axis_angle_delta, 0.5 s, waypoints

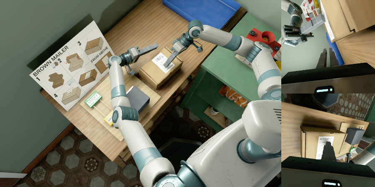R 583 -189 944, 3 56 -83, -18 82 55, 0. L 704 -201 966, -10 -99 -14, 25 11 -96, 12. Base. Camera 187 300 2069, 28 -22 -93, -60 -80 1

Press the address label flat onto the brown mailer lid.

right position: 3.4 0.6 0.7; rotation: -0.97 0.23 0.04 0.4; gripper: 0.0
left position: 0.0 0.0 0.0; rotation: 0.94 -0.12 0.32 0.2
base: 0.0 0.0 0.0
